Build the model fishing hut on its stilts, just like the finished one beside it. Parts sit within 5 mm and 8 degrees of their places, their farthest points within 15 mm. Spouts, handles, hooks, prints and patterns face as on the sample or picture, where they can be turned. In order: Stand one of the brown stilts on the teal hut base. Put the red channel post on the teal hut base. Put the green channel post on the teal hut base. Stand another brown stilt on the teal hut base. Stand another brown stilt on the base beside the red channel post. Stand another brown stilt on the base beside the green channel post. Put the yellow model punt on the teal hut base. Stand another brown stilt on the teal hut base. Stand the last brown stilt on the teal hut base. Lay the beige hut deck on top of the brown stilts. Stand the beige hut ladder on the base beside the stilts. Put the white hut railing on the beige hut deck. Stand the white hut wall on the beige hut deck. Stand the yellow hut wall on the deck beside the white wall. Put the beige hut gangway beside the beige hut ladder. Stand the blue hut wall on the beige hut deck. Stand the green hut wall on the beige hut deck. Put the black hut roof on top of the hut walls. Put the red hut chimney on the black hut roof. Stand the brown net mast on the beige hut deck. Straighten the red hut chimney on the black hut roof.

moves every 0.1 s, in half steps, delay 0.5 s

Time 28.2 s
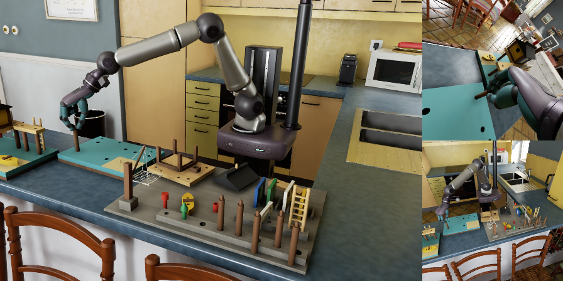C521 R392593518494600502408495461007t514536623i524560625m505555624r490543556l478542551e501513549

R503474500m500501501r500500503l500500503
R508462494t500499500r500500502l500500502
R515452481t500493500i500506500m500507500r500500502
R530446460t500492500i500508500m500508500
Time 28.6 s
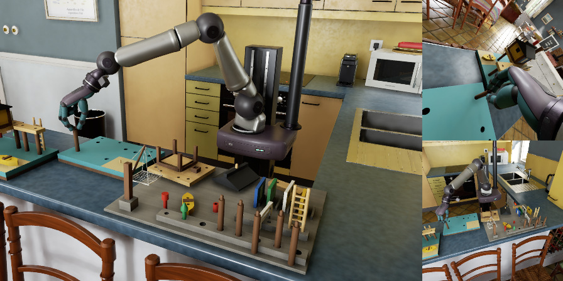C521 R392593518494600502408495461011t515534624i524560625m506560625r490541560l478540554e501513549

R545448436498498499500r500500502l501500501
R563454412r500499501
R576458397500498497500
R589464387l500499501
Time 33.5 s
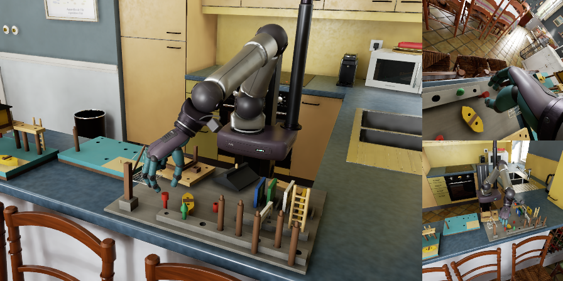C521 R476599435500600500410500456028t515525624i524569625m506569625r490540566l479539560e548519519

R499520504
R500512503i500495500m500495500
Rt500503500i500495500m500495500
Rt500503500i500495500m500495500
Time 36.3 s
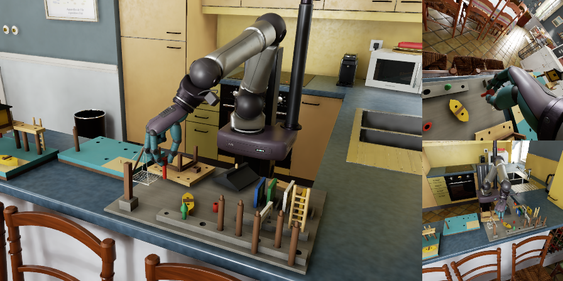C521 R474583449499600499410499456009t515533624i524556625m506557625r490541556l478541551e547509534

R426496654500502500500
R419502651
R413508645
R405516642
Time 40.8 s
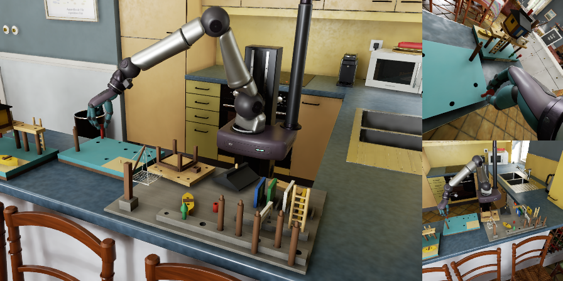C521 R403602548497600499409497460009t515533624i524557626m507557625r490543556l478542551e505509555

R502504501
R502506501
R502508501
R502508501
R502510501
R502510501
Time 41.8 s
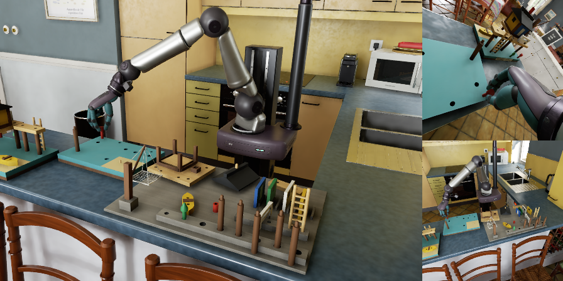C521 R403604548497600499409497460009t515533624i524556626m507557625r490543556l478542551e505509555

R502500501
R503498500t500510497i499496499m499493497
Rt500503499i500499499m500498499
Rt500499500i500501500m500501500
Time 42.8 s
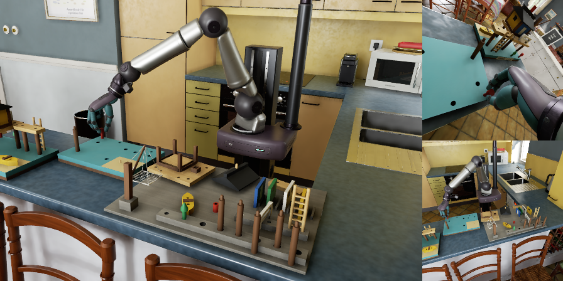C521 R403605548497600499409497460012t515531624i524558626m507558625r490543556l478542551e504509555

R502496501m500499500r500500503l500500502
R502494501r500500502
R502486501r500500502l500500502
R503476500r500500502
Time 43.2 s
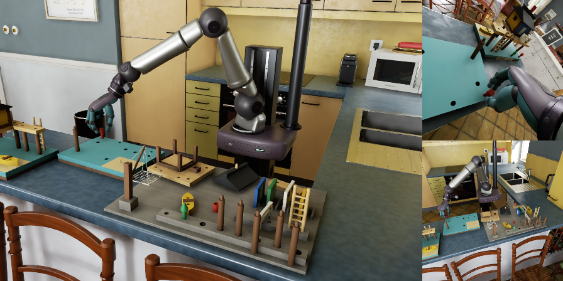C521 R403605548497600499409497460026t515526624i524567626m506567625r490541559l478540554e504509556

R510464498r500500502l501500502
R520456491500498500500t500497500i500502500m500503500
R545452477500496500500
R570456459500494500500l500500501
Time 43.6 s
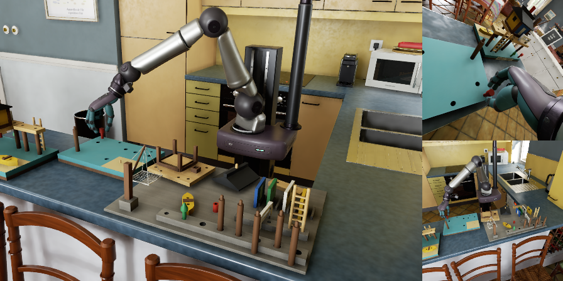C521 R403605548497600499409496460024t515527624i524566626m506566625r490541563l478540556e504509556

R592462444501494498500
R608468431501492498500
R618474418501490498500
R624476408498488499500
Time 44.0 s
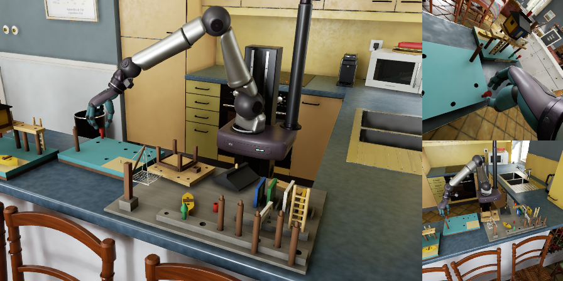C521 R405599547496600499409496459026t515526624i524567626m506567625r490541566l479540559e510507556

R626480399500488497500
R623484394500488497500
R618486387501488498500
R613490380501488498500
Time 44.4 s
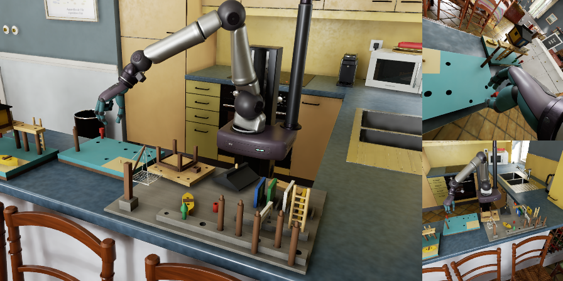C521 R418594539497600499410497456029t514525624i524568626m506569625r490541566l478539559e521502558

R608492377500488500500
R603494373498490499500
R597494368498490499500e517504470
R593496364500488497500
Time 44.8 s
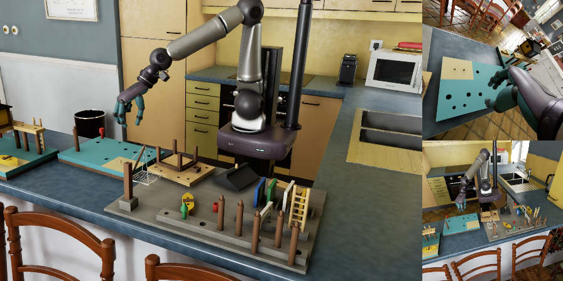C521 R441590520498600499414497449029t514525624i524568626m506569625r490541566l478539559e538498567

R586498359501488498500
R580502357501488498500
R573504353498488499500
R567506351498488499500
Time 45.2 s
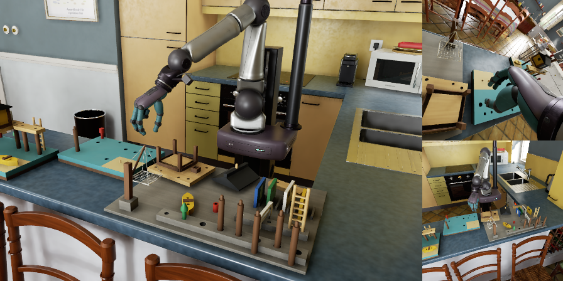C521 R459589499498600499417498444029t514525624i524568626m506569625r490541566l478539559e542498568

R560510350498488499500
R553514350501488498500
R543518355498490499500
R539520364498490499500
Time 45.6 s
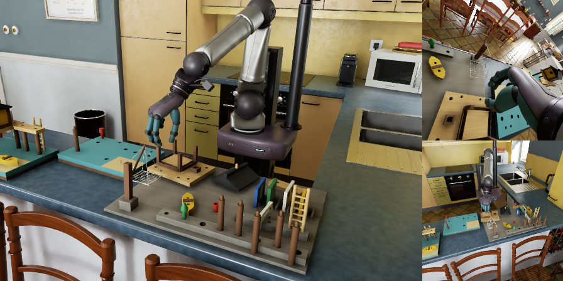C521 R472588478499600500421499439029t514525624i524568626m506569625r490541566l478540559e544500559

R528522383498492499500
R521524401498492499500
R515526427
R509526451
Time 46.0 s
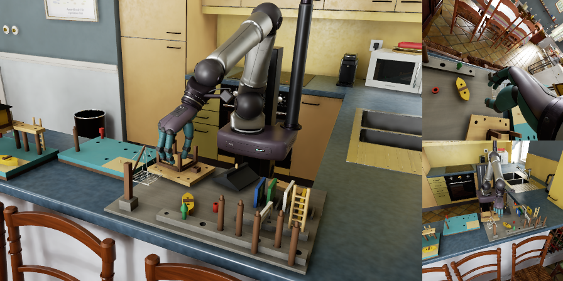C521 R484590449499600501426500433029t514525624i524568626m506569625r490541566l478540559e547508537

R506522474
R500514490
R498506499
hold
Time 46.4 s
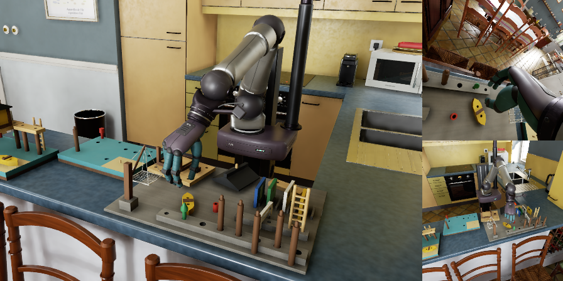C521 R489594430500600501429500430029t514525624i524568626m506569625r490541566l478540559e546514526

R499500502500498500500
hold
hold
hold
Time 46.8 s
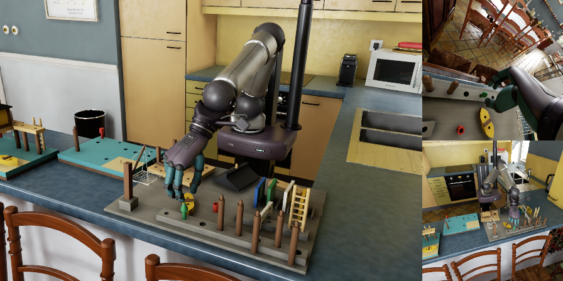C521 R490598423500600500430500429029t514525624i524568626m506569625r490541566l478540559e546519520

hold
hold
R497498503
R496498505
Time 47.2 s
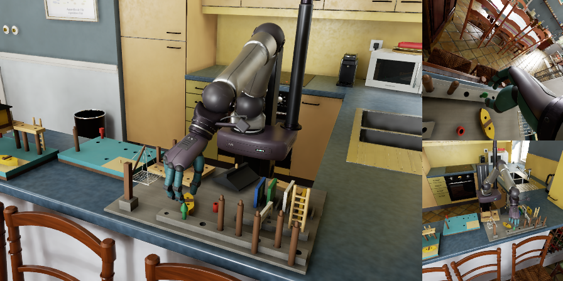C521 R490598423500600500430500428029t514525624i524568626m506569625r490541566l478540559e545519520

hold
hold
hold
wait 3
R497506503
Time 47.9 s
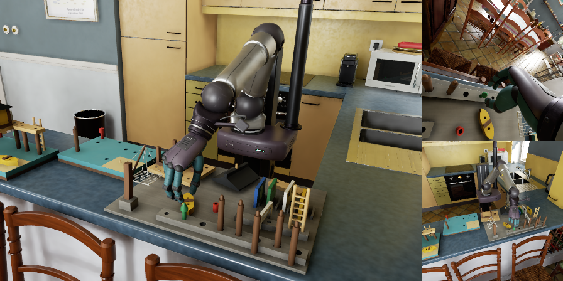C521 R489598423500600500430500428029t514525624i524568626m506569625r490541566l478540559e545519520

R497514503
R499526504
R499536504
R499538504
R500536503t501505500i500494500m500495500
R499524502
R499516502t500505500i500494500m500495500
Rt500504500i500494500m500495500
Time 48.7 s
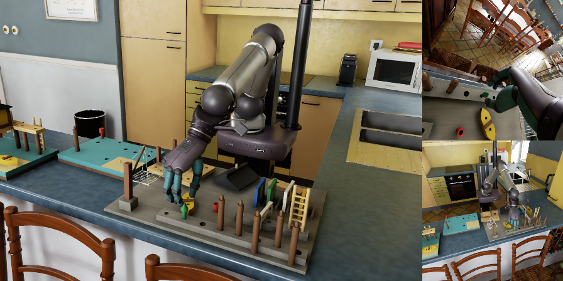C521 R489602423500600500430500428029t514525624i524568626m506569625r490541566l478540559e545520519

Rt500503500i500494500m500495500
Rt500504500i500494500m500495500
Rt500504500i500493500m500495500
Rt500499500i500493500m500499500
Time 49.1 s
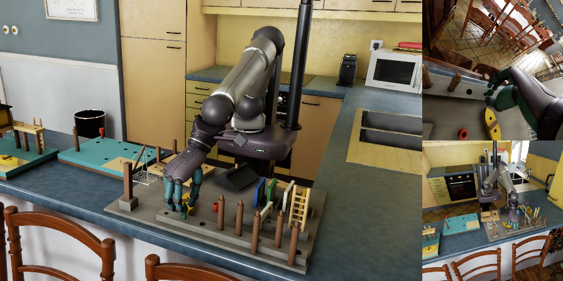C521 R489607423500600500430500428019t515529624i524563626m506564625r490541566l478540559e545521517

Rt500503499i499497499m500498499
Rt501509498i498497498m500496498r500500498l501500498
Ri498499498r500500497
Rl501500497
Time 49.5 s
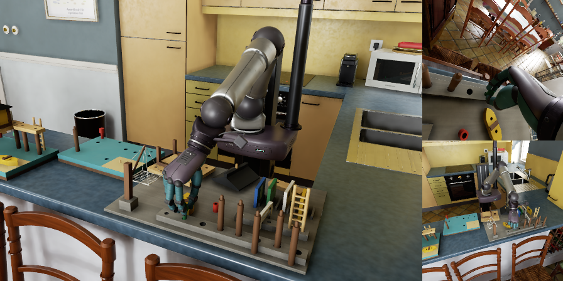C521 R489608423500600500430500428011t515532625i524556626m507560626r490541566l478540559e545521517

Rm499497499r500500497
Rt501507498i500497498r500500497l500500498
Rl500500498
R500494503m500496498r500500497l500501498
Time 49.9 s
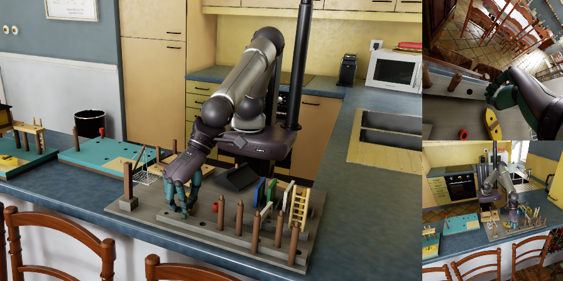C521 R489608423500600500430500428010t514531625i524553626m507558625r490541565l479540558e545521517

R500484503
R499468504r500501497l500501498
R498452506
R493438518
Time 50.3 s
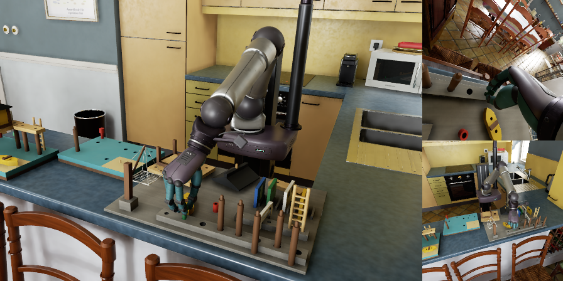C521 R489608423500600500430500428010t515533625i524555626m506559626r490540562l479540556e545521517

R487428538
R479424568500502500500t500507498i499497499r500501499l500501499
R469428596
R458440621t500508498r500501499
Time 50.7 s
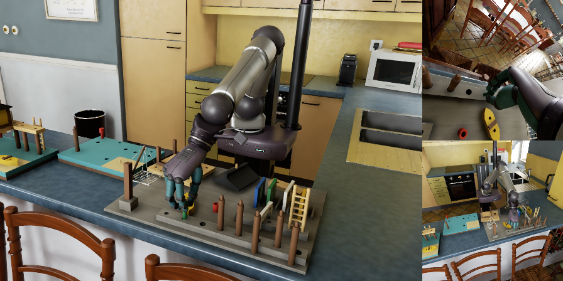C521 R489605424500600500430500428009t515533624i524555625m506559625r490541559l478541553e545521518

R449452636r500501499
R444464645
R439472648500502500500m500495498l501500499
R434480650
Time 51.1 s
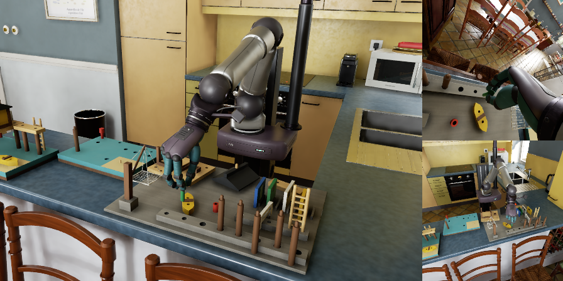C521 R486592433500600500430500429009t515533624i524555625m506559625r490542557l478542552e544512528

R430488649l500500499
R427494647t501509497i499496499
R423498646501502498500r500501499
R420502643
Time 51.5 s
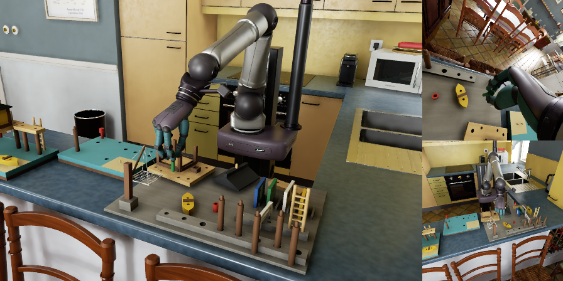C521 R479585453500600500430500429009t515533624i524555625m506559625r490543557l478542552e543505542

R417504644
R414508641i499496498
R409512637502502501500
R407518633
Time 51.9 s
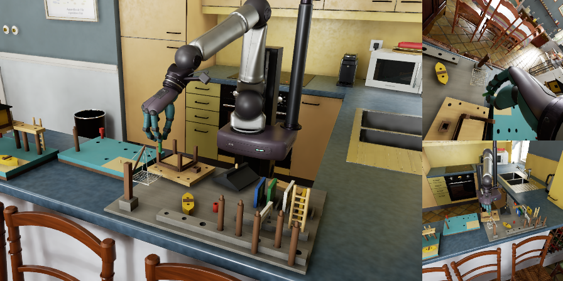C521 R465583481500600500429500430009t515533624i524555626m506559626r490543556l478542551e539499562

R404522631
R405526624
R407530615
R416534600e432516466
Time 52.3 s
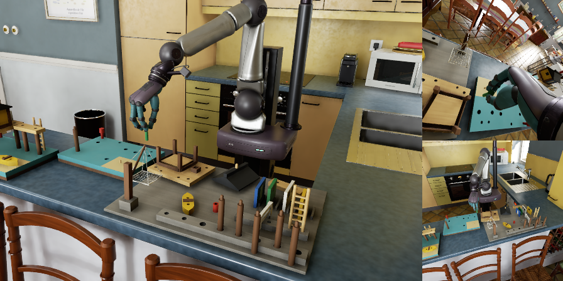C521 R450585504500600500428500430009t515533624i524555625m506559625r490544556l478542551e537498568

R428536586499502502500e434518470
R444536565
R462534547
R477530528502500501500
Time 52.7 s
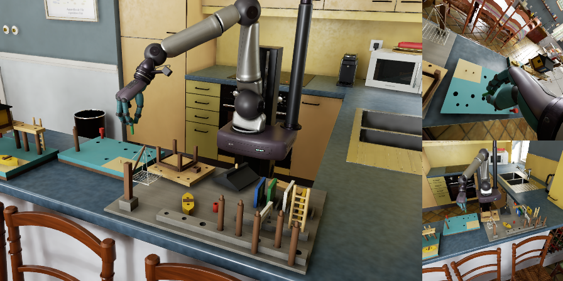C521 R436588523500600500428500431009t515533624i524555625m506559625r490544556l478542551e532499565

R489522514
R495512506
hold
hold
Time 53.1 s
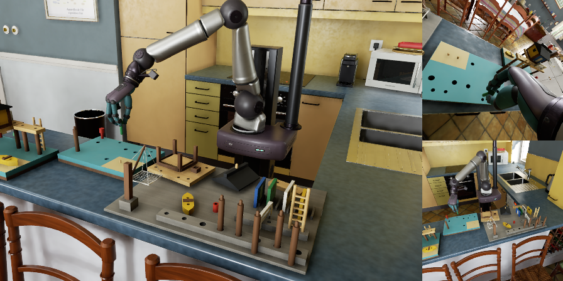C521 R424595537500600500427500432009t515533624i524555625m506559625r490544556l478542551e519502560

hold
hold
Rm500494497
hold
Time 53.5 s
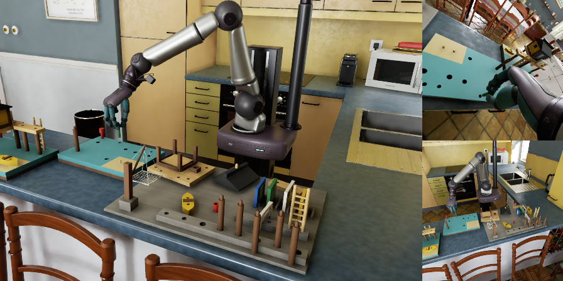C521 R422598539500600500427500431009t515533624i524555625m506559625r490544556l478542551e517503559

hold
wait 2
R504500501
hold
hold
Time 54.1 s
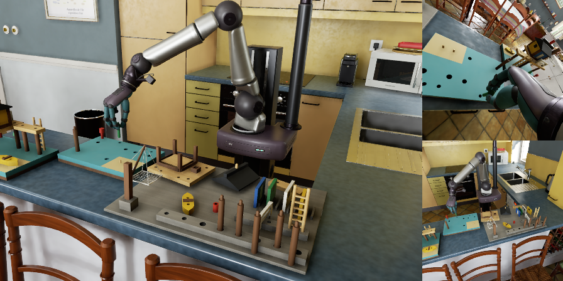C521 R422598539500600500427500431009t515533624i524555625m506559625r490544556l478542551e516503559

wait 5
R504508498502500501500
R505516497505500504500
R505520497505500504500
R503520497505500504500
R501516498
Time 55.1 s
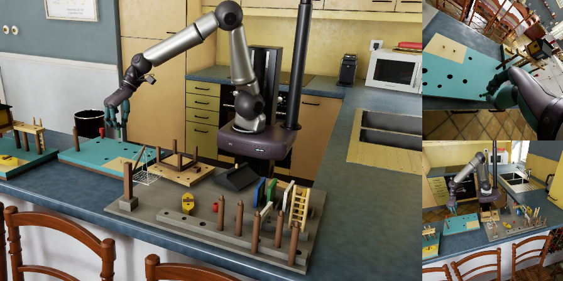C521 R422598539500600500427500431009t515533624i524555625m506559625r490544556l478542551e517503559

R500514500
R502514501
R502514501
R502514501
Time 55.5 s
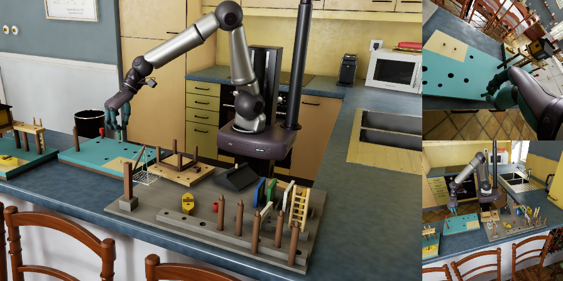C521 R423601539498600503427500432009t515533624i524555625m506559625r490544556l478542551e517503558

R502516501
R500518503
R502516501t501510497i499497499
R502510501
